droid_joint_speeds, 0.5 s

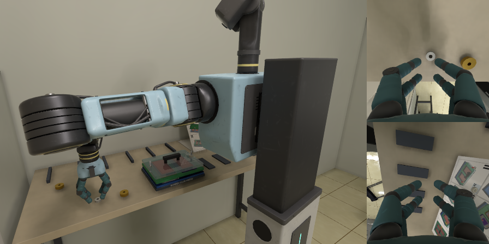R joints 84 60 -89 131 -95 89 -112, 358 -181 923, 0 0 -100, 100 5 0, 22, tips 18 -19 131, 19 19 131, -19 19 131, -19 -19 131. L joints 72 101 -95 122 -99 70 -75, 322 427 842, 0 0 -100, -13 -99 0, 24, tips 19 20 131, 19 -20 131, -19 -20 131, -19 20 131. Torso joints 678. Base. Camera -348 529 1267, 78 -56 -27, -59 -81 -1

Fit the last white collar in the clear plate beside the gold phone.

[0.00, 0.00, 0.00, 0.00, 0.00, 0.00, 0.00, 0.80, 0.000, 0.000, 0.000, 0.000, 0.000, 0.000, 0.000, 0.000, 0.000, 0.000, 0.000, 0.000, -0.03, -0.04, -0.03, -0.01, -0.04, -0.06, 0.04, 0.78, 0.000, 0.000, 0.000, 0.000, 0.000, 0.000, 0.000, 0.000, 0.000, 0.000, 0.000, 0.000, 0.000, 0.000, 0.000, 0.000]
